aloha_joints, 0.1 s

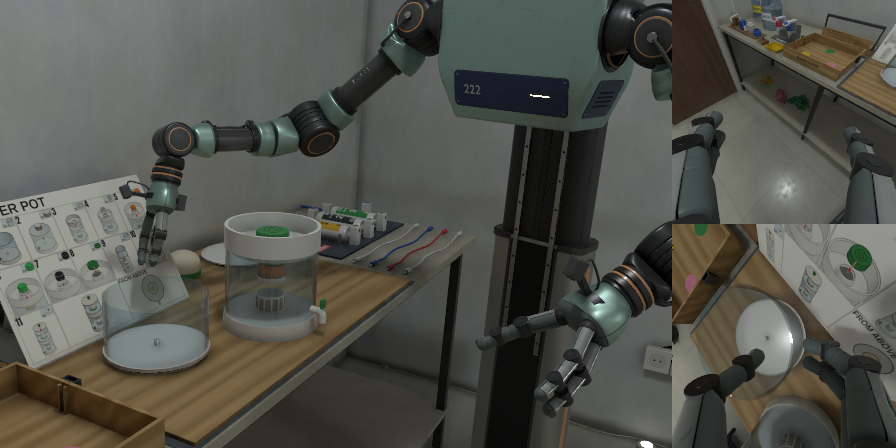R joints 18 39 68 52 -73 98, 568 -483 165, 36 19 -91, -34 -88 -32, 42, tips 0 -30 146, 12 29 147, -12 28 147. L joints -4 34 101 64 -45 51, 565 294 232, 71 -44 -55, -54 -84 -2, 126, tips 0 75 145, 12 -74 147, -12 -74 147. Torso joints 839. Base. Camera 1259 621 597, -72 -65 -27, -68 73 5
[-0.076, 0.587, 1.767, 1.121, -0.787, 0.895, 1.00, 0.000, 0.075, 0.145, 0.012, -0.074, 0.147, -0.012, -0.074, 0.147, 0.321, 0.672, 1.195, 0.914, -1.277, 1.715, 0.33, 0.000, -0.030, 0.146, 0.012, 0.029, 0.147, -0.012, 0.028, 0.147, 0.839, 0.000, 0.000, 0.000]

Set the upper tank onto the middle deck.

[-0.075, 0.586, 1.767, 1.121, -0.787, 0.894, 1.00, 0.000, 0.075, 0.145, 0.012, -0.074, 0.147, -0.012, -0.074, 0.147, 0.324, 0.645, 1.142, 0.898, -1.234, 1.682, 0.24, 0.000, -0.024, 0.146, 0.012, 0.024, 0.147, -0.012, 0.024, 0.147, 0.839, 0.000, 0.000, 0.000]
